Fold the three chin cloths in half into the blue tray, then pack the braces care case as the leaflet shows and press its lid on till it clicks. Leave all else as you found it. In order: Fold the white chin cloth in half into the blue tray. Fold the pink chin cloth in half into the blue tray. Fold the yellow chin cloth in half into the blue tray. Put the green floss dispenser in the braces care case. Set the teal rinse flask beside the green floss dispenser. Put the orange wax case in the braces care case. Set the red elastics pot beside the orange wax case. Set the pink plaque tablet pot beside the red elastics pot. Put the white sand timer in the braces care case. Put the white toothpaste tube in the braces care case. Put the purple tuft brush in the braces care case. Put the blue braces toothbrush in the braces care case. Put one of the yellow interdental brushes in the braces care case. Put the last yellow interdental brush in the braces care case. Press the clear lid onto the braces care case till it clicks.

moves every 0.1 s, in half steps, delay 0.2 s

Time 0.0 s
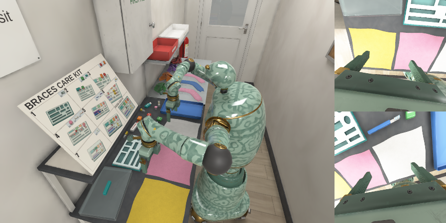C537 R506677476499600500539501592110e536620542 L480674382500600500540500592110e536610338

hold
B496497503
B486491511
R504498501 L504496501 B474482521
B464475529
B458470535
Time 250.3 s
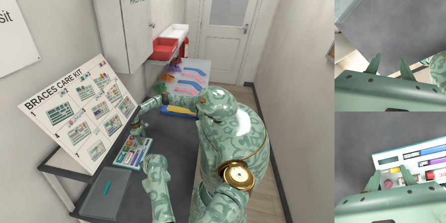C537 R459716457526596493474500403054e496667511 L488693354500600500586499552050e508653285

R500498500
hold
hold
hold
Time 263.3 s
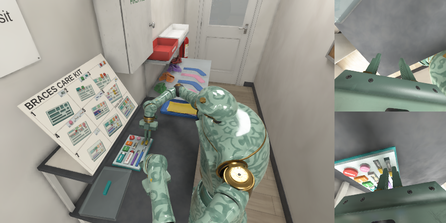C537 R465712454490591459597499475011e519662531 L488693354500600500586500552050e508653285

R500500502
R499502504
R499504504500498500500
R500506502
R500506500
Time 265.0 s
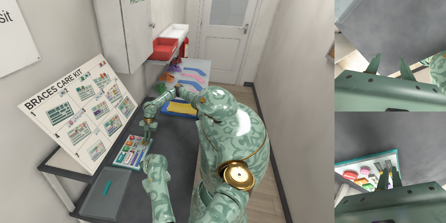C537 R465714455490591459597500475011e520663531 L488693354500600500586499552050e508653285

R502496500
hold
R500498498
R500500498
R502502500
R502504500
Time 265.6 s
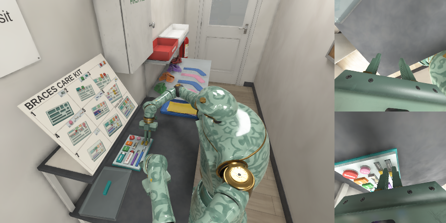C537 R465714455490591459597500475011e519663531 L488693354500600500586500552050e508653285

R500504500
R500504500
R502506500
R502506500
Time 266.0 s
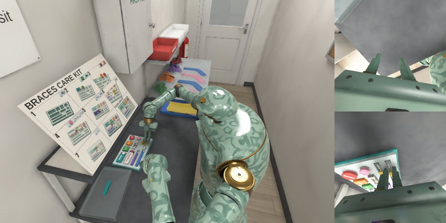C537 R465715455490591459597499475011e519663530 L488693354500600500586499552050e508653285

R500504500
R500504500
R500500500
hold
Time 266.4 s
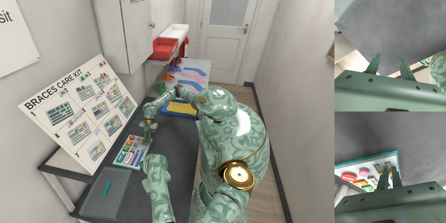C537 R465716455490591459597500475011e519664530 L488693354500600500586500552050e508653285

hold
hold
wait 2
R500500500500500500506
hold
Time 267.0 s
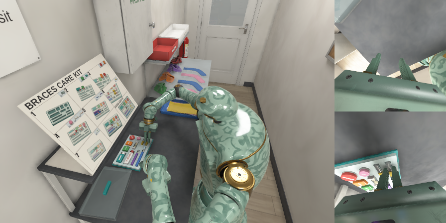C537 R465716455490591459597500475011e519664530 L488693354500600500586500552050e508653285

hold
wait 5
R503476503
R503456505
R503466503
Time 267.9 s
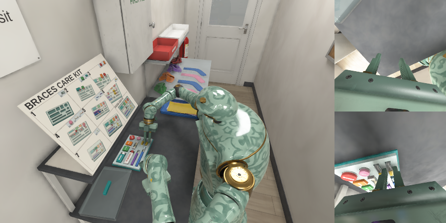C537 R465715455490591459597499475017e520663531 L488693354500600500586499552050e508654285

hold
hold
hold
R497496488498500500519
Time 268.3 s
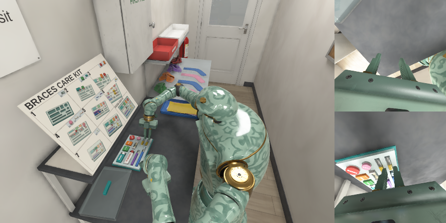C537 R465710455490591459597500475017e520661531 L488693354500600500586499552050e508653285

R492494475494500501500
R486492462491498504500
R481490453487496505500
R475486444485496505500
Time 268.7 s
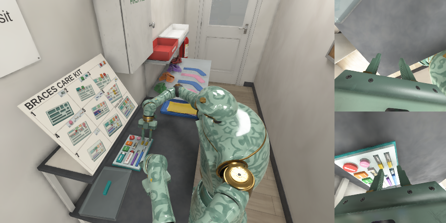C537 R463709451489589456597500476036e517663529 L488693354500600500586500552050e508653285

R474486438482496504500
R474490436484498503500
R472492439488498503500
R470490439493498504500
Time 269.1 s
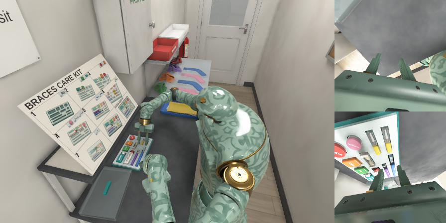C537 R458707438488583445598500479036e510668524 L488693354500600500586500552050e508653285

R471492441495498503500
R469494441496498501500
R467494442496498501500
R467494442
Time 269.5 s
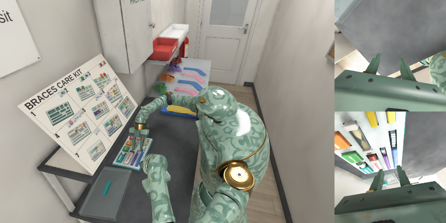C537 R451705425488580442598500481036e500671514 L488693354500600500586500552050e508653285

R467494442497500503500
R467494442495500503500
R467494444494498501500
R467494442496498501500
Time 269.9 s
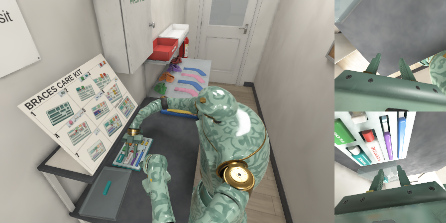C537 R443704412488579439598500481036e492673503 L488693354500600500586500552050e508653285

R469496441496500501500
R469498441497500503500
R469498441498498502500
R469498441
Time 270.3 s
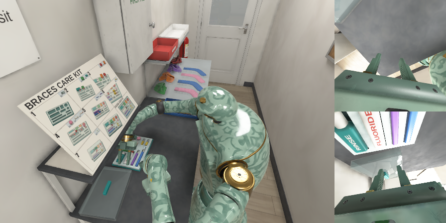C537 R436704399489577437598500483036e485673491 L488693354500600500586500552050e508653285

R469498441
R467498444
R469500443
R472498447500498502500
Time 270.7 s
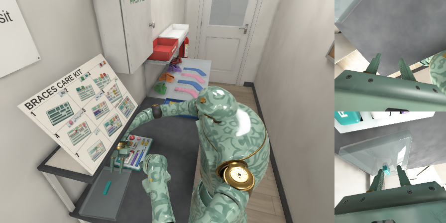C537 R429704386490577437599500484036e480671476 L488693354500600500586500552050e508653285

R475498452
R480498464
R486500474
R493500487498500500500
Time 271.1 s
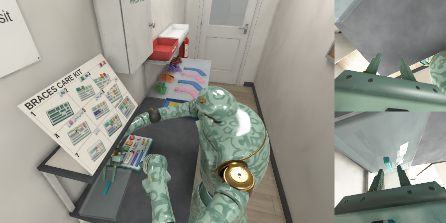C537 R423704376490577437599500485036e478669463 L488693354500600500586500552050e508653285

hold
hold
R502498502
hold
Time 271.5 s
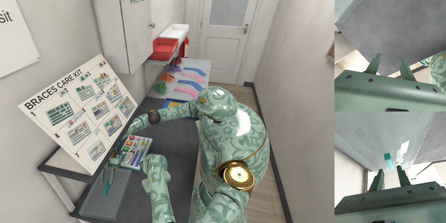C537 R422704374490577436599500485036e478669461 L488693354500600500586499552050e508653285

hold
hold
R501502496
R501506494
R502508491
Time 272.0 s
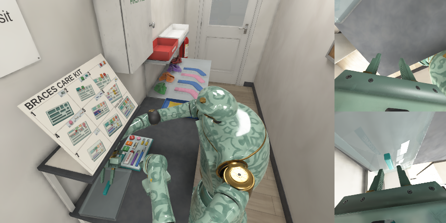C537 R422704374490577436599500485036e478669461 L488693354500600500586499552050e508653285

R503508493
R501508496
R501508496
R501508494
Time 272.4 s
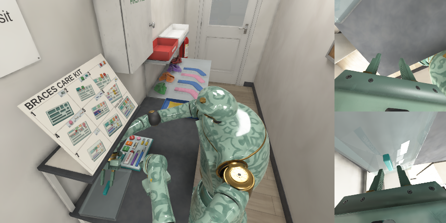C537 R423706372490577436599500485036e478669459 L488693354500600500586499552050e508653285

R501508494
R501508494
R501508496
R499508496
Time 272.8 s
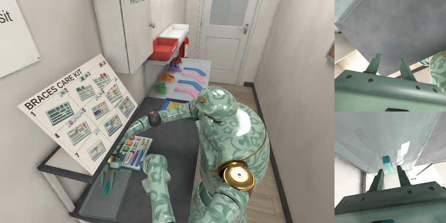C537 R423708371490577436599500485036e478670458 L488693354500600500586499552050e508653285

R499508496
R502510498
R502510498
R500510498
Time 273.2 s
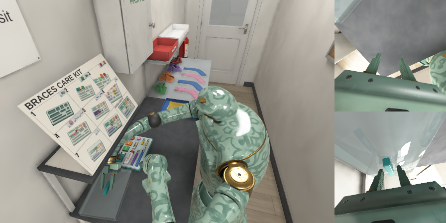C537 R422711370490577436599500485036e479671457 L488693354500600500586499552050e508653285

hold
hold
R502500500
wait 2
R502500500500500500492
hold
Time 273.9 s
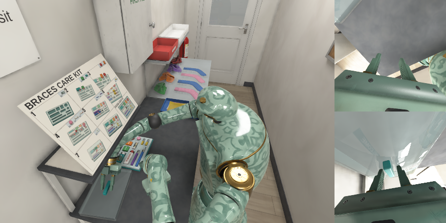C537 R422712370490577436599500485036e479672456 L488693354500600500586499552050e508653285

hold
R500500500500500500492
hold
R500500500500500500492
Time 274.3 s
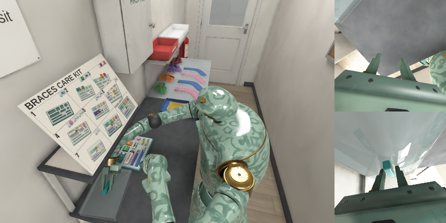C537 R422712370490576436599500485020e479672456 L488693354500600500586499552050e508653285

hold
R502500500500500500494
hold
R502500500500500500494
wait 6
R502488500
R502474500
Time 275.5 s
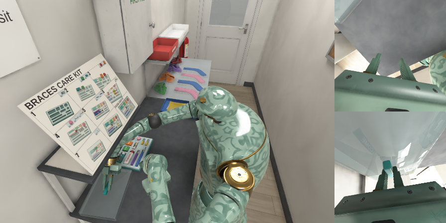C537 R422712370490576436599500485015e479672456 L488693354500600500586499552050e508653285

R502458502
R506454507
R509466514
R511484524500502500500
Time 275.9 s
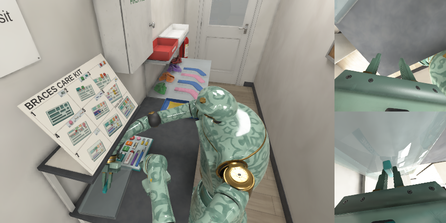C537 R423705370490577436599500485015e478668458 L488693354500600500586499552050e508653285

R517492539
R522494553500502500500
R526494564500502500500
R528496570
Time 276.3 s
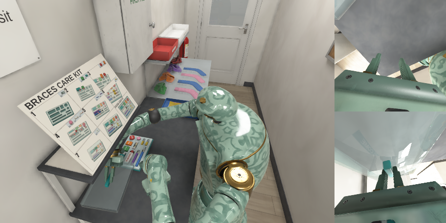C537 R426703378489577437599500483015e478669468 L488693354500600500586499552050e508653285

R525496568500502498500
R524498564
R524500562500502500500
R522498561500504500500
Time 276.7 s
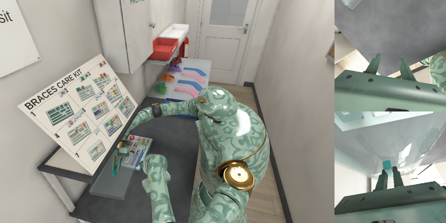C537 R431702393488576437598500482015e482671484 L488693354500600500586499552050e508653285

R521498559
R523498556500502500500
R523498556500502500500
R521500557
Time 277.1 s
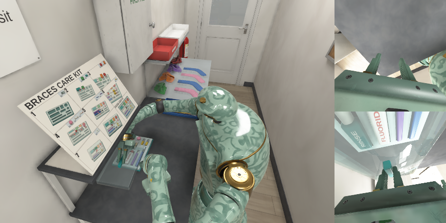C537 R436702406486576437598501479015e488671497 L488693354500600500586499552050e508654285

R521500557500502500500
R518498555500504500500
R519498557
R519498557500502498500
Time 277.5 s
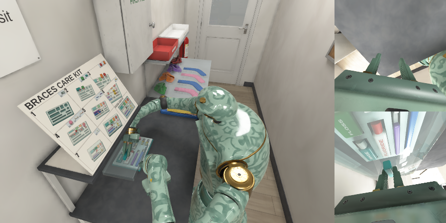C537 R440702418485576437597501477015e494671508 L488693354500600500586499552050e508654285

R516500556500502500500
R516502554500502500500
R515506550
R513512542
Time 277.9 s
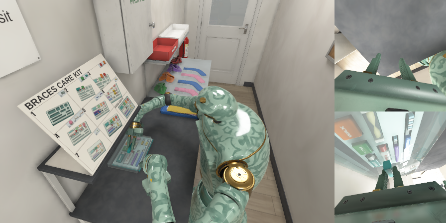C537 R444702430484576437597501475015e502670517 L488693354500600500586499552050e508654285

R506518525
R502520510
R500512502
R502502500502502500500
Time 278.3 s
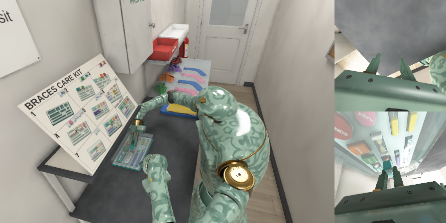C537 R445706436484576437597500475015e507670520 L488693354500600500586499552050e508653285

R502498500
R502498500500500500500
hold
hold
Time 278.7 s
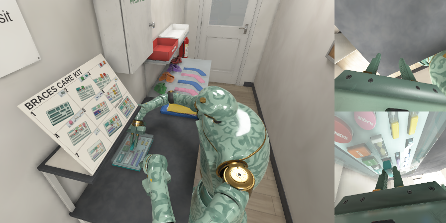C537 R445707436484577438597500475015e507670520 L488693354500600500586499552050e508653285

R500500500
R496502501
R496504501
R498504502498500500500
R500504502
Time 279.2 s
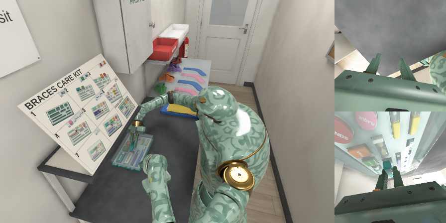C537 R445707436484577438597500475015e506671520 L488693354500600500586499552050e508653285

R502502502500500500500
R502502500
R502502500
R500502500
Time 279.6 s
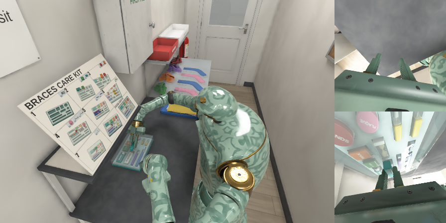C537 R445708437484576437597500475015e507671520 L488693354500600500586499552050e508653285

R500502500
R502502500
R502504500
hold
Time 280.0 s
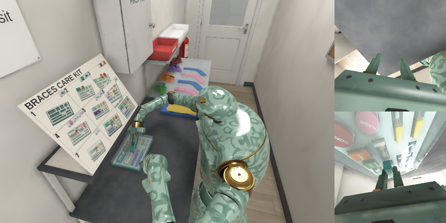C537 R445709437484576437597500475015e507671520 L488693354500600500586499552050e508653285

R500502500
R500504500
hold
R500498500
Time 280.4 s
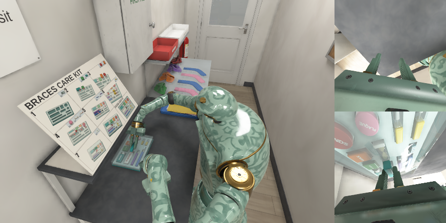C537 R445710437484576438597500475015e507672520 L488693354500600500586500552050e508653285

hold
hold
hold
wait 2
R502500500
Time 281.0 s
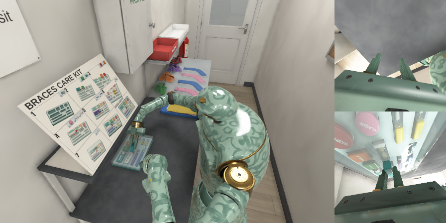C537 R445710437484576438597500475015e507672520 L488693354500600500586500552050e508653285

R502506498
R500510498
R500514498
R500516498
R500518498
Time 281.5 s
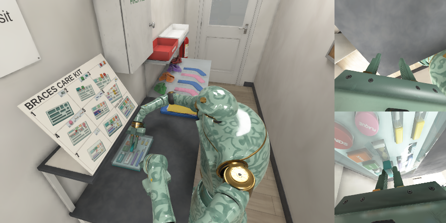C537 R445710437483576438597500475015e507672520 L488693354500600500586500552050e508653285

hold
R500518498
R499518496
hold
hold
R499520496
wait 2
R499518496
hold
